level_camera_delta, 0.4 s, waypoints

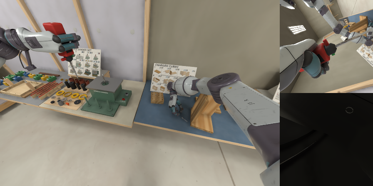R 335 644 475, 49 65 -58, -76 -1 -65, 7, tips 24 39 133, 26 78 136, 8 55 93. L -260 90 455, 56 2 83, -82 11 56, 0, tips 13 -57 141, 27 -38 131, 8 -44 97. Base. Head -11 41. Camera 1442, 0 66 76, 100 0 0

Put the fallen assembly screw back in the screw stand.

R523518477499503500501t500500500i500500500m500500500 L500499500499500500500t504482492i499503497m500505495 B500500500
